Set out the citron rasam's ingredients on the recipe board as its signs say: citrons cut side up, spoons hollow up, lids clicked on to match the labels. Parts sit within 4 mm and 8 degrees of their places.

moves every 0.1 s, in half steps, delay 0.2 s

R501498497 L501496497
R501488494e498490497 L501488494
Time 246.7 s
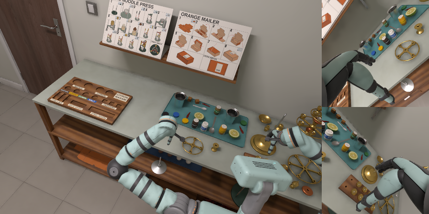C545 R643695390500600499535501594081t513490603i518589604m503590605e693672325 L531714410500600500465500406080t513510603i518411604m503410605e469713360

R499468491502500499500e493468486 L499470491502500499500e498470489
R498450489e487446477 L498452489e496448483
R498444489503500501500e487440477 L498444489503500501500e497434481
R501446494e488442482 L501444494e498428482
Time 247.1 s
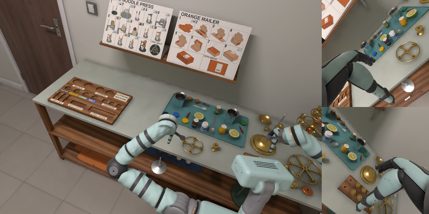C545 R643687389501600500535499594081t513490603i518589604m503590605e691665322 L530706409501600501465501406080t513510603i518411604m503410605e469707359

R506458501e490448488 L503454501e498432482
R506470506498500501500e490454492 L503466505498500501500e496438483
R504484507e493464497 L503482505e495448484
R503498505498500501500e497484502 L504496502e497476492
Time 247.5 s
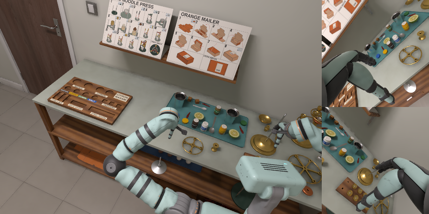C545 R643679389500600500535500594081t513490603i518589604m503590605e688652317 L530698409500600500465500406080t513510603i518411604m503410605e468692354

R503502501
L502498499500500500500
hold
R501494494
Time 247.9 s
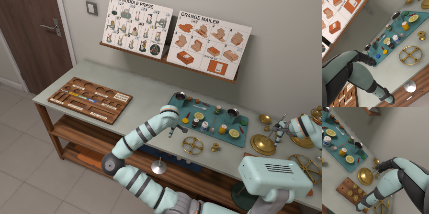C545 R643680391500600499535501594081t513490603i518589604m503590605e688651317 L531698410500600500465500406080t513510603i518411604m503410605e467690353

L500494493
R495498496501500504500
R487506499499500513500
R476514499497502521500e503508508
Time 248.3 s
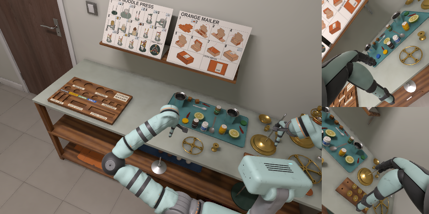C545 R642680390497600499535502594081t513490603i518589604m503590605e688651317 L531698410500600500465500406080t513510603i518411604m503410605e467690353

R464520500495504532500e502506506
R453520497491506544500e507514510
R442520495489510555500e509520513
R430518496485516568500e512522514
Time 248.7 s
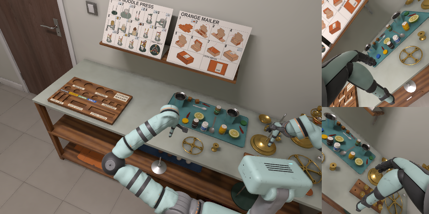C545 R632685391470595494536517592081t513490603i518589604m503590605e689653319 L531698410500600500465500406080t513510603i518411604m503410605e467690353

R422510494478524579500e513526516
R420496495467530589500e513528516
R422482498459536598500e515534516
R431464507449546605500e518538517
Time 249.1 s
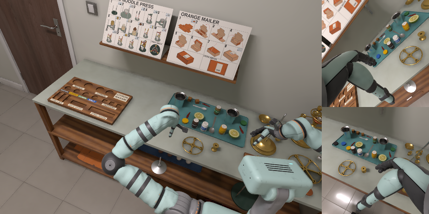C545 R615686390426566489533550580081t513490603i518589604m503590605e692657322 L531698410500600500465500406080t513510603i518411604m503410605e467690353

R448450520435554612500e518540517
R471444536424558617500e517540515
R499446553412562618500e519544514
R529458570402564620500e517546515
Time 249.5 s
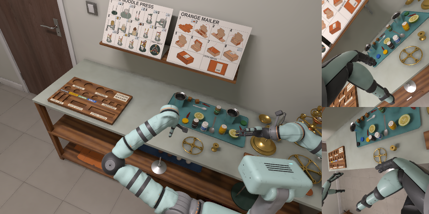C545 R602674396401489513495593537081t513490603i518589604m503590605e695665325 L531698410500600500465500406080t513510603i518411604m503410605e467690353

R557482582395566621500e519548511
R580512589392568619500
R595544583389566619500
R601580570389566616500
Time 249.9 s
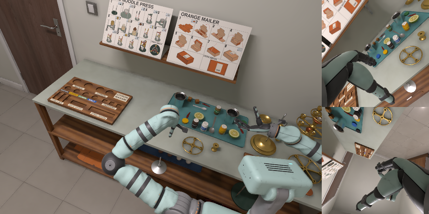C545 R615669416456458580423562490081t513490603i518589604m503590605e699673327 L531698410500600500465500406080t513510603i518411604m503410605e467690353

R602610550391568610500
R594628527397568601500
R582638504404568594500
R569638481409568584500
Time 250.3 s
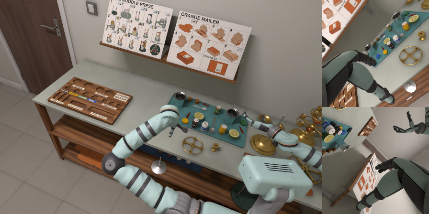C545 R638694429514527595403483519081t513490603i518589604m503590605e702682327 L531698410500600500465500406080t513510603i518411604m503410605e467690353

R555630464416566572500e507532503
R542616451425562561500e509532499
R530602444434554548500e506530501
R520584444441548538500e504522499
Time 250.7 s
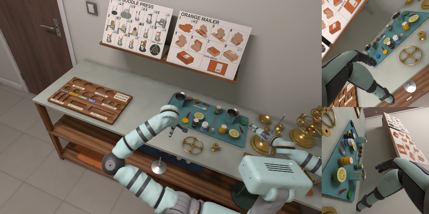C545 R651726421518586548444469577081t513490603i518589604m503590605e705690327 L531698410500600500465500406080t513510603i518411604m503410605e467690353

R514564448450540530500e503518501
R509546456462532522500e501514502
R506532465474524515500e501512502
R503518476484514508500
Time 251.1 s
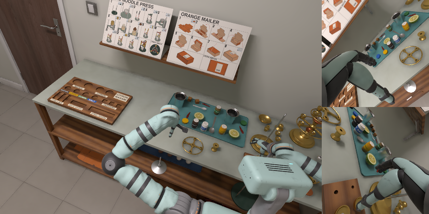C545 R654742409504600508477493597081t513490603i518589604m503590605e706694326 L531698410500600500465500406080t513510603i518411604m503410605e467690353

R502506489491506504500
hold
hold
hold
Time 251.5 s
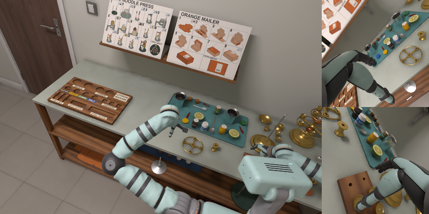C545 R654745406500600499484501599081t513490603i518589604m503590605e706695326 L531698410500600500465500406080t513510603i518411604m503410605e467690353

hold
R501494497
R501494494
hold
R501496497
hold
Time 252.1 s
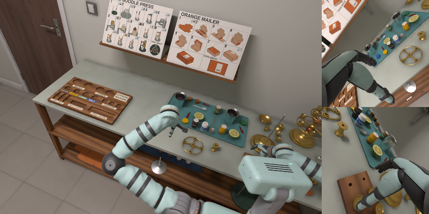C545 R654744405500600500483500599081t513490603i518589604m503590605e706694326 L531698410500600500465500406080t513510603i518411604m503410605e467690353

hold
L501498497
L502500499499502498500
L507506503499504498500
L511512505499504498500e504504509
L515520509496506498500e504508514
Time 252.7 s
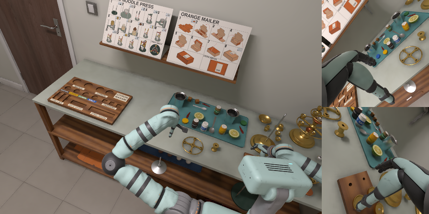C545 R654744405500600500483500599081t513490603i518589604m503590605e706694326 L531699410501600499464500407080t513510603i518411604m503410605e467690353

L519526511495510496500e506504513
L523530513497512495500e507506514
L529534515497514495500e508510519
L534538516497516495500e511512524
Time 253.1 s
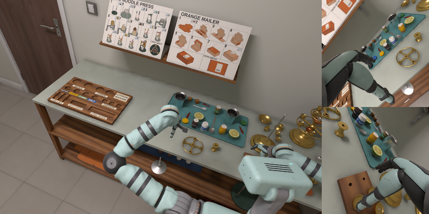C545 R654744406500600500483500599081t513490603i518589604m503590605e706694326 L535704413502600496459498409080t513510603i518411604m503410605e468692356

L540542517497518495500e515506526
L544546516498520497500e516506528
L546546515499520496500e516508528
L548546511501522494500e517512530
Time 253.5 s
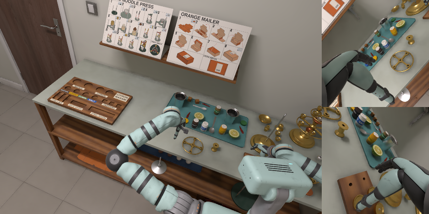C545 R654744406500600500483500599081t513490603i518589604m503590605e706694326 L543714417505600493447496415080t513510603i518411604m503410605e471694362

L550544510502522496500e521506532
L549544509502522499500e525502534
L547542505503522501500e523502531
Re498502501 L544538505504522499500e523496528
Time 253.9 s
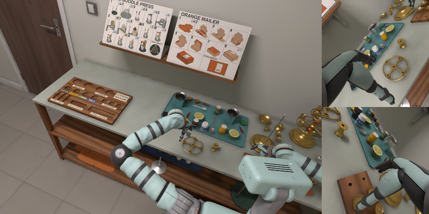C545 R654744405500600500483500599081t513490603i518589604m503590605e706694326 L555726421505600492432497426080t513510603i518411604m503410605e475694368

Re498502501 L537534502506520501500e523490523
Re498502504 L531532499506518501500e521490522
Re498500504 L526530500507516503500e519490518
L520526501507514503500e517490515
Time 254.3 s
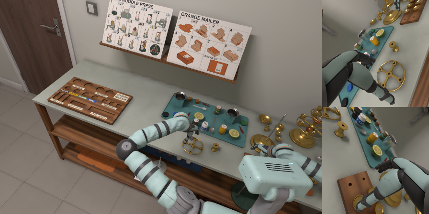C545 R654744405500600500483500599081t513490603i518589604m503590605e706694326 L562734422503600494423499437080t513510603i518411604m503410605e480692373

L514520500506510501500e515490512
L511514498504508502500e514490510
L506510498504508502500e514492510
L504506499
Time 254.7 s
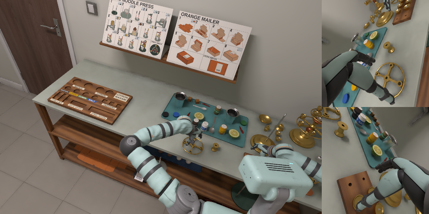C545 R654744406500600500483500599081t513490603i518589604m503590605e706693326 L566739423501600498417500444080t513510603i518411604m503410605e482689375

L502500499501502502500
hold
hold
hold
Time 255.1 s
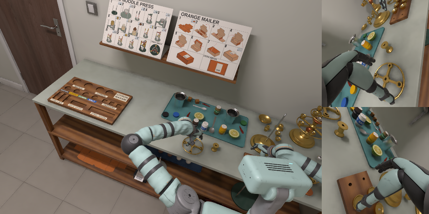C545 R654744406500600500483500599081t513490603i518589604m503590605e706694326 L567741423500600500415500447080t513510603i518411604m503410605e483688375

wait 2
L501496497
L501494494
hold
L501494497
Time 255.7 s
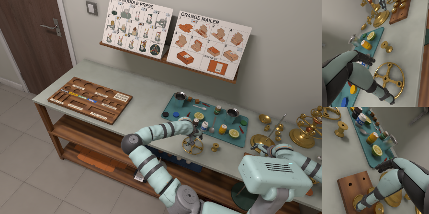C545 R654744406500600500483500599081t513490603i518589604m503590605e706694326 L567741423500600500415500447080t513510603i518411604m503410605e483688375

hold
hold
hold
B505503500
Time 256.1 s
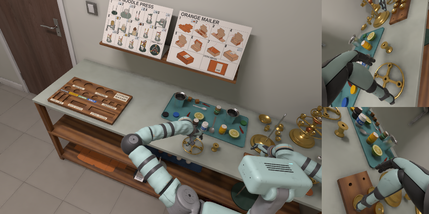C545 R654744405500600500483500599081t513490603i518589604m503590605e706694326 L567740423500600500415500447080t513510603i518411604m503410605e483688375

B514510499
B526518499
B536526499
B543531498
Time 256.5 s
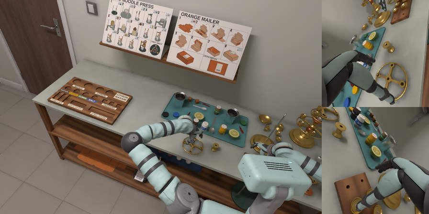C545 R653744414500600500484500599081t513490603i518589604m503590605e704694333 L565740431500600500415500447080t513510603i518411604m503410605e482688383

B547533498
B548534498
B546532498
B540528498
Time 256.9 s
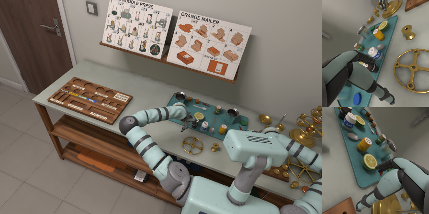C545 R646744439500600499484501599081t513490603i518589604m503590605e698694356 L559741457500600500415500448080t513510603i518411604m503410605e476688407

B532523499
B522516499
B510507499
hold
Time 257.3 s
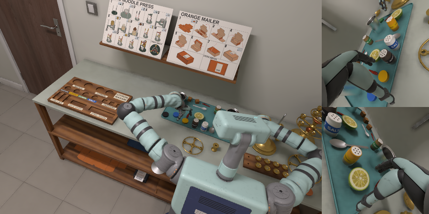C545 R643745454500600499485501599081t513490603i518589604m503590605e695694372 L556741472500600499415500448080t513510603i518411604m503410605e472688424

hold
hold
hold
hold
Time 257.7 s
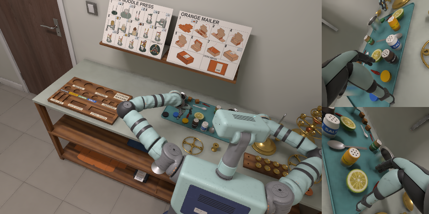C545 R643744452500600500485500599081t513490603i518589604m503590605e694694372 L557740471500600500414500448080t513510603i518411604m503410605e472688425

hold
hold
hold
hold
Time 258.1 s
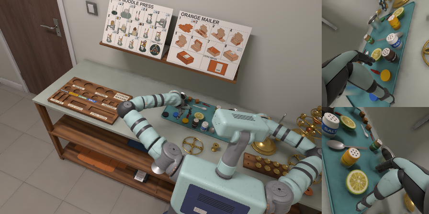C545 R643744453500600500485500599081t513490603i518589604m503590605e694694373 L556740471500600500414500448080t513510603i518411604m503410605e472688425

Rt500501501i500499501m500498500 L509508511500506500500t500499500i500501500m500502500
Ri500499500m500499500 L519522526500514500500t500493501i500507501m500507500
Rt500516504i500490503m500494501 L526532536500520500500t500489501i500512501m500512500
Rt500503501i500498500m500498500 L530540538500524500500t500486501i500514501m500512500
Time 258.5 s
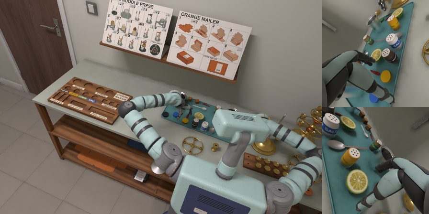C545 R643744453500600500485500599081t513491604i518586605m503588605e694694373 L559744475500600499411500454079t513507604i518415605m504415605e474690428

Rt500511502i500497501m500497500 L524538530502522499500t500491500i500508500m500507500
Rt501521501i500490501m500494500 L514532517503516501500t500484500i500509500m500504500
Rt501534499i499482502m500490501 L506518506503508501500t500499500i500501500
Rt501526498i499485501 Lt500491500i500505500m500503500
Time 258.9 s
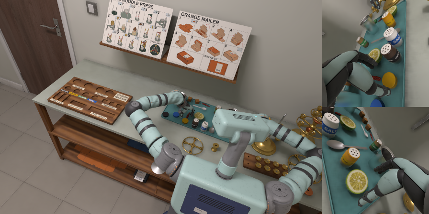C545 R643744453500600500485500599066t513503607i518579607m503584605e694694373 L563752481500600500406500467056t513494605i518427605m504424605e481697434

Rt499479497i500512497m500504499 Lt500503500i500499500m500503500
Ri501518497m500507499 Lm500503500
hold
Rt500488498 L499500498
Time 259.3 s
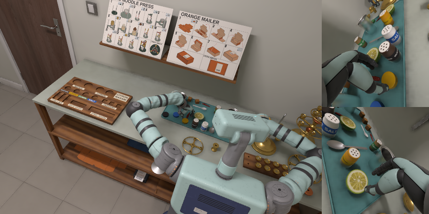C545 R643744453500600500485500599068t512501606i517581606m503583605e694694372 L564753481500600500405500468051t513492605i518428606m504427605e481698435

L499512498
L501524497
L501532497
L501534497t500498500i500502500m500503500
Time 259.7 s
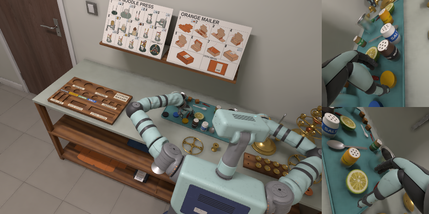C545 R643744453500600500485500599077t512495605i518585605m503584605e694694373 L564756481500600500405500468052t513493605i518428606m504428605e481699435

L499528498t500496500i500504500m500505500
L500518500i500504500m500505500
L501508497t500496500i500505500m500505500
Lt500496500i500505500m500505500
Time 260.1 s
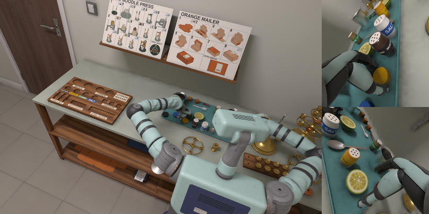C545 R643744453500600500485500599077t512494605i518585605m503584605e694694373 L564763482500600500405500468046t513490605i518431606m504432605e482702436

L501498497500500500500t500496500i500505500m500505500
Lt500496500i500505500m500505500
Lt500501500i500506500m500505500
Lt500498500i500502500m500501500
Lt500492499i500504499m500501499
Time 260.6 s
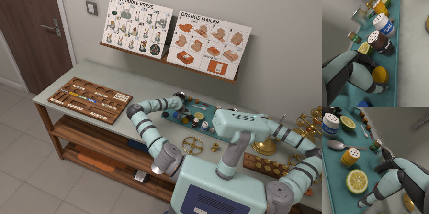C545 R643744453500600500485500599077t512494605i518585605m503584605e694694373 L564763482500600500405500468039t513488605i518436606m504437605e482702436

Lt501485498i500506499m500502499
Lt501484497i500508498m500504498
Lt501485497i500510498m500506499
R502498496 L501494497
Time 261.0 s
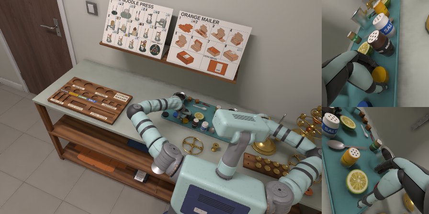C545 R643744453500600500485500599077t512494605i518585605m503584605e694694373 L564763482500600500405500468037t513486605i518436605m503437605e482702436

R513500494 L501474497
R527504490 L501446497500498500500
R542508484 L507420496500488500500
R552512480 L516404492500480500500e506452498
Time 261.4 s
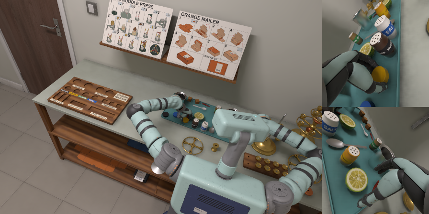C545 R646745452500600500485500599077t512494605i518585605m503584605e696694370 L564758482500600500405500467036t513486604i518437605m503438605e481700435

R546510482 L541410483500476500500
R534508487 L567428475500472500500
R519504492 L586456470500470500500
L595480466500470500500
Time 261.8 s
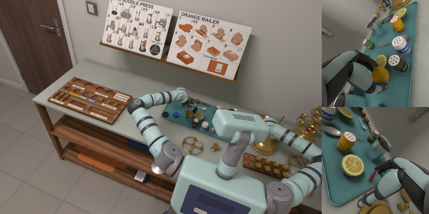C545 R656748449500600500485500599077t512494605i518585605m503584605e700696364 L575739478500600500414500448036t513486604i518437605m503438605e485691436

L600492463500470500500
L600496463499470498500
L600496463501470497500
L600496463502470499500
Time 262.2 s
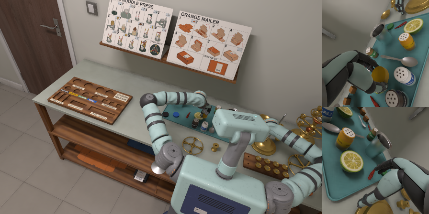C545 R657748449500600500485500599077t512494605i518585605m503584605e700696363 L594738471499600500426499433036t513486604i518437605m503438605e503688444

R499496498 L600500463500470500500
L594506465499474498500
L572518472501480497500
L547524481502486499500
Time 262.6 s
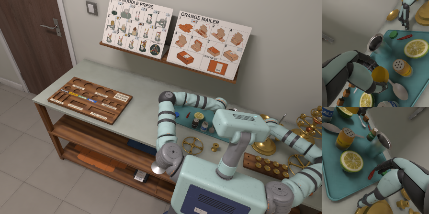C545 R657748449500600500485500599077t512494605i518585605m503584605e700696363 L616738464499600500442499418036t513486604i518437605m503438605e528685446

L521516491502492499500
hold
hold
L496496498
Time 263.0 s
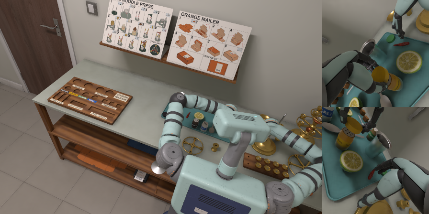C545 R657748449500600500485500599077t512494605i518585605m503584605e700696363 L623742462500600500448500414036t513486604i518437605m503438605e536687445

hold
hold
L497496499
R494498499 L496496501
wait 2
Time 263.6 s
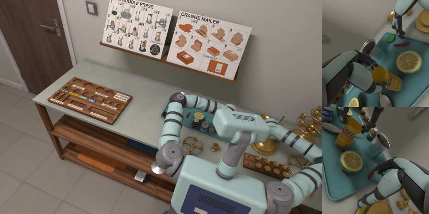C545 R657748449500600500485500599077t512494605i518585605m503584605e700696363 L623742462500600500448500415036t513486604i518437605m503438605e536687445

R499496498
hold
L496504498e504500499
L496518498
L496524498
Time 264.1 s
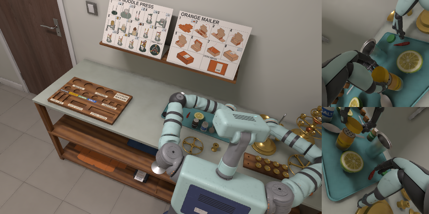C545 R657748449500600500485500599077t512494605i518585605m503584605e700696364 L623743462500600500448500415036t513486604i518437605m503438605e536686445

L496520498
L496516498
L499514498
L499508498
